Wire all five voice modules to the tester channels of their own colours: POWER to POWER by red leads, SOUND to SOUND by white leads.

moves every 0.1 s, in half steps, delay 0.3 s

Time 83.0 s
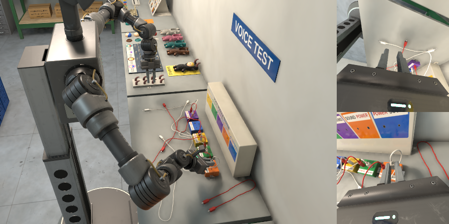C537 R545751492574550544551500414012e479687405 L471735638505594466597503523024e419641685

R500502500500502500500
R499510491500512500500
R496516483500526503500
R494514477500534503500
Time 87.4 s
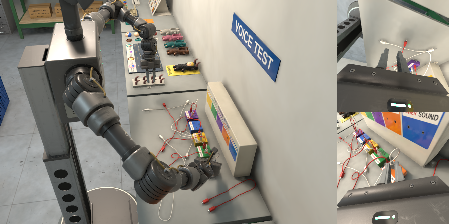C537 R545750493534550579592500460012e484676403 L471735638505594466597503522024e419641685

hold
hold
R500504500
R500508500
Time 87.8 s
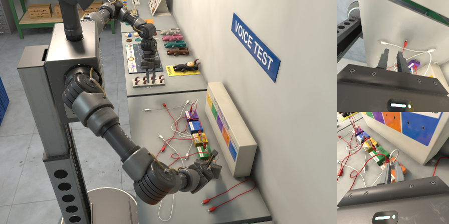C537 R545751493534550580592500461012e484677403 L471735638505594466597503523024e419641685

R500512500
R501514502
R500516500
R500518500
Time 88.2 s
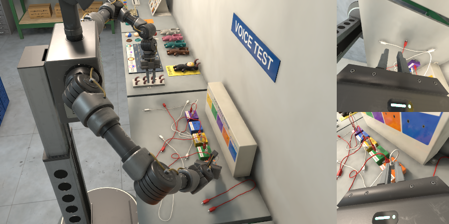C537 R545752493534550580592500461012e484678403 L471735638505594466597503523024e419641685

R499524498
R499532498
R500544500
R501540502
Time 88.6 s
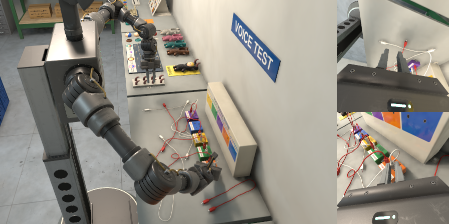C537 R545755493534550580592500461012e484679405 L471735638505594466597503522024e419641685

hold
R500520500
R500508500
R500498500
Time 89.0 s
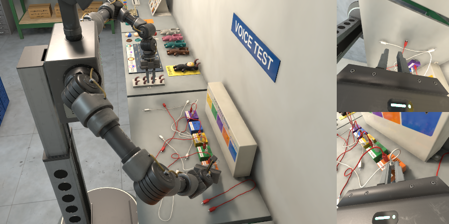C537 R545758493535548581592500461012e484682406 L471735638505594466597503522024e419641685

R500496500
hold
hold
hold
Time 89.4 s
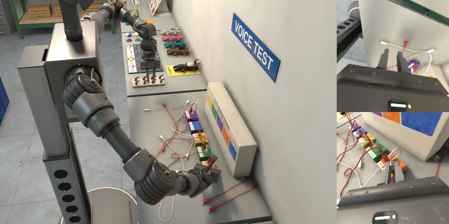C537 R545758493534550580592500461012e484682406 L471735638505594466597503523024e419641685

R500496500500500500512
hold
hold
hold
R499500498
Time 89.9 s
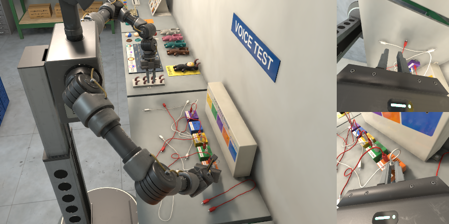C537 R545758493534550579592500461012e484681406 L471735638505594466597503523024e419641685

R491486480
R482464454
R478432437489504515500
R477408436473508534500
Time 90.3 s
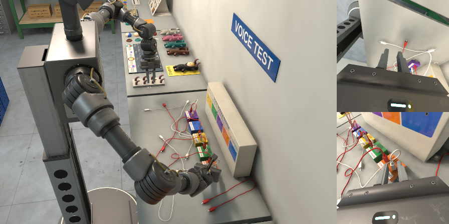C537 R545757493534550579592500461024e484681406 L471735638505594466597503523024e419641685

R481402435457514550500
R481412428445518561500
R483444421434526566500e565404533
R485480417429530565500
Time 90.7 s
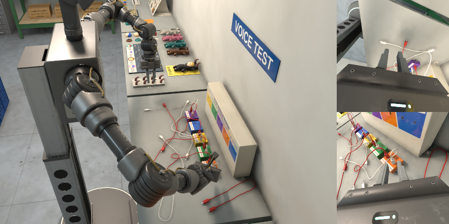C537 R542748484532556576591504459024e481669396 L471735638505594466597503522024e419641685

R487530419426534562500
R487570426424534556500e601492629
R487598440429530548500e597506652
R493604456438524537500e579524657
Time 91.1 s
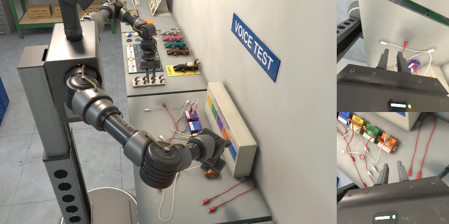C537 R538734468508591540576520438024e491650399 L471735638505594466597503523024e419641685

R498592472453518524500e555544637
R496576483466512514500e531552606
R497548492482506506500e514536561
hold
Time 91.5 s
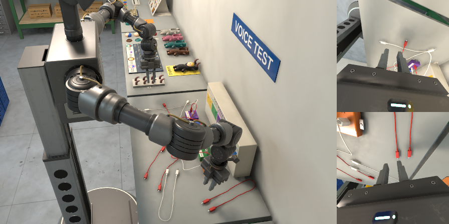C537 R536751456480598498556510418024e508651425 L471735638505594466597503523024e419641685

hold
R500500500500500500500
hold
hold
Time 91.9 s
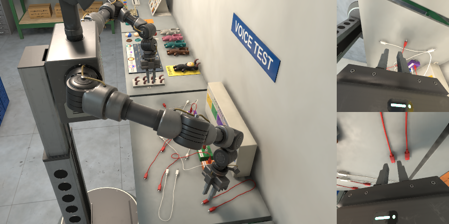C537 R535761454474595485551500414024e512658439 L471735638505594466597503523024e419641685

R500520500498502501500
R502538499
R500544500
R502532499
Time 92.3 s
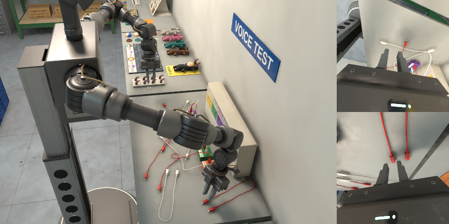C537 R535761454474595485551500414024e512658439 L471735638505594466597503523024e419641685

R500518500
hold
hold
R500500500500500500476
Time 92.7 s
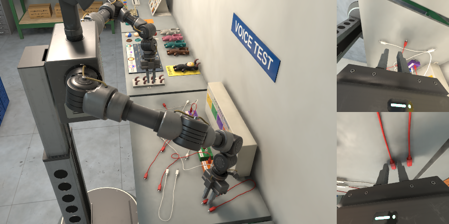C537 R535768454473595484550500413024e512664443 L471735638505594466597503523024e419641685

hold
hold
hold
hold
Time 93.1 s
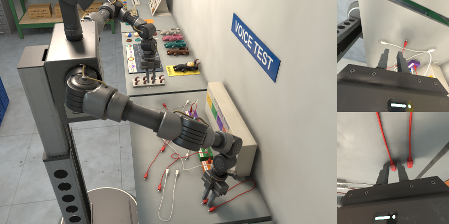C537 R535769454473595484550500413024e512664444 L471735638505594466597503523024e419641685

hold
R500466510
R498430526502500499500
R501402550509500491500e506420459
R496400571516498484500e500414451
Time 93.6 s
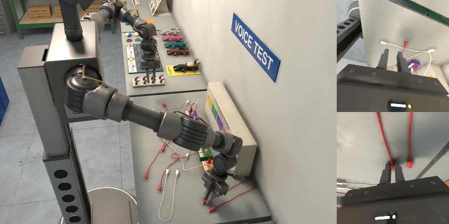C537 R535769454473595484550500413012e512664444 L471735638505594466597503523024e419641685

R496404591523496477500
R495414604528494473500
R497428613529494472500
R498438622529494472500
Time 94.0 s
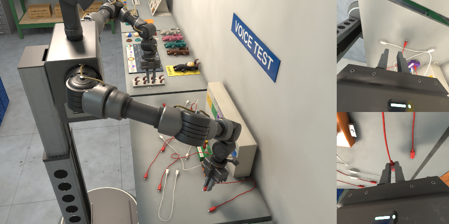C537 R535753462478597489551501414012e513651437 L471735638505594466597503522024e419641685

R499448626530494469500
R498458629530494469500
R496466633529494468500
R496476633529494468500
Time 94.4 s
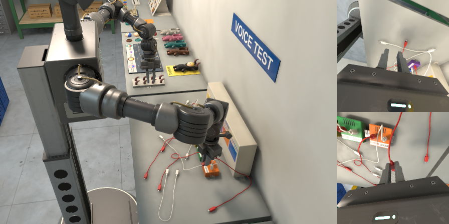C537 R535738484498600506555507417012e511643430 L471735638505594466597503522024e419641685

R497482634530494466500
R498490636531494464500
R498500636531494464500
R495508636529494462500
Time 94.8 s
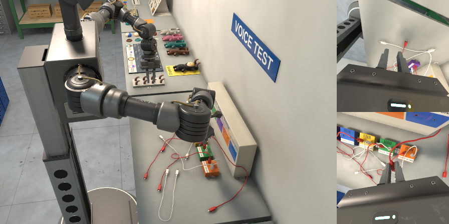C537 R534731510518595525560510421012e513645435 L471735638505594466597503522024e419641685

R497518634531494461500e494586553
R496526633532494458500
R498536622530496459500e465628544
R497544610528498460500e446646545
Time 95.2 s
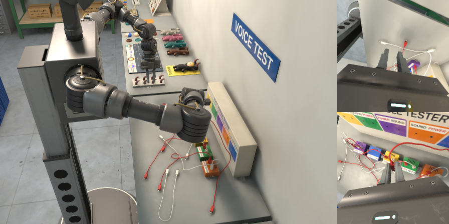C537 R534730537538581544566510425012e514656445 L471735638505594466597503522024e419641685

R499556596528498460500e430650554
R500564586527498459500e424632573
R500566566524498461500
R500560544517500468500
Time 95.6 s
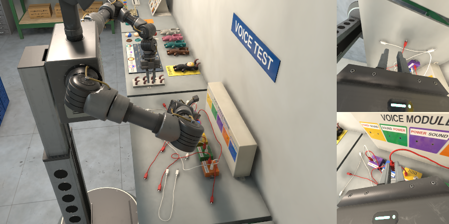C537 R533736562555558560570507429012e509679456 L471735638505594466597503523024e418641685

R501544522511500480500
R499524508
hold
hold
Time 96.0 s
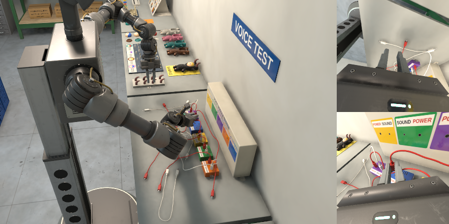C537 R533748576565534568572502430012e496699469 L471735639505594466597503523024e419641685

hold
hold
R502502499
R500508497
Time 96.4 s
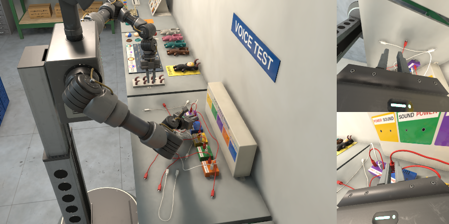C537 R533751577566530568572501430012e493702472 L471735638505594466597503522024e419641685

R500514497
R502516499
R500514500
R498514501
